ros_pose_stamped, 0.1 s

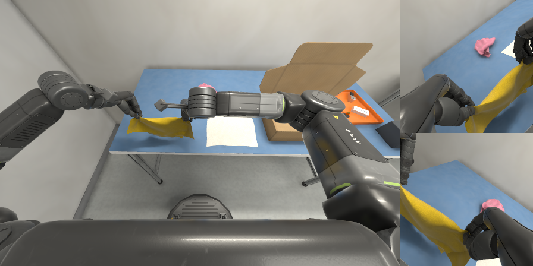R 424 64 945, -3 19 -98, 99 16 0, 0, tips 16 56 116, 16 64 126, 3 55 124, -12 53 122, -28 55 109. L 430 248 974, -5 -19 -98, -97 24 0, 0, tips 17 -42 125, 22 -53 126, 4 -45 124, -13 -47 122, -27 -49 109. Base. Head 0 54. Camera 83 2 1373, 55 0 -83, 0 -100 0
right_pose: {position: {x: 0.4238, y: 0.0636, z: 0.9446}, orientation: {x: -0.645, y: -0.758, z: -0.061, w: 0.072}}
right_gripper: {position: 0.0000}
right_thumb: {thumb_x: 0.0165, thumb_y: 0.0560, thumb_z: 0.1162}
right_index: {index_x: 0.0162, index_y: 0.0645, index_z: 0.1256}
right_middle: {middle_x: 0.0031, middle_y: 0.0546, middle_z: 0.1244}
right_ring: {ring_x: -0.0122, ring_y: 0.0531, ring_z: 0.1219}
right_little: {little_x: -0.0279, little_y: 0.0550, little_z: 0.1093}
left_pose: {position: {x: 0.4304, y: 0.2480, z: 0.9739}, orientation: {x: 0.612, y: -0.785, z: 0.060, w: 0.077}}
left_gripper: {position: 0.0000}
left_thumb: {thumb_x: 0.0170, thumb_y: -0.0418, thumb_z: 0.1246}
left_index: {index_x: 0.0222, index_y: -0.0529, index_z: 0.1264}
left_middle: {middle_x: 0.0038, middle_y: -0.0450, middle_z: 0.1242}
left_ring: {ring_x: -0.0128, ring_y: -0.0469, ring_z: 0.1219}
left_little: {little_x: -0.0271, little_y: -0.0487, little_z: 0.1095}
base: {forward: 0.0000, left: 0.0000, turn_left: 0.000}
head: {pan: 0.000, tilt: 0.948}

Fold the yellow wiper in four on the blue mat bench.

right_pose: {position: {x: 0.4194, y: 0.0638, z: 0.9467}, orientation: {x: -0.644, y: -0.759, z: -0.060, w: 0.073}}
right_thumb: {thumb_x: 0.0201, thumb_y: 0.0731, thumb_z: 0.1056}
right_index: {index_x: 0.0199, index_y: 0.0391, index_z: 0.1157}
right_middle: {middle_x: 0.0046, middle_y: 0.0455, middle_z: 0.1195}
right_ring: {ring_x: -0.0122, ring_y: 0.0539, ring_z: 0.1218}
left_pose: {position: {x: 0.4258, y: 0.2480, z: 0.9778}, orientation: {x: 0.611, y: -0.786, z: 0.060, w: 0.079}}
left_gripper: {position: 0.0002}
left_thumb: {thumb_x: 0.0214, thumb_y: -0.0830, thumb_z: 0.0993}
left_index: {index_x: 0.0189, index_y: -0.0265, index_z: 0.1133}
left_middle: {middle_x: 0.0055, middle_y: -0.0355, middle_z: 0.1183}
left_ring: {ring_x: -0.0128, ring_y: -0.0474, ring_z: 0.1215}
left_little: {little_x: -0.0270, little_y: -0.0486, little_z: 0.1095}
base: {forward: -0.0001, left: -0.0001, turn_left: 0.000}
head: {pan: 0.000, tilt: 0.946}
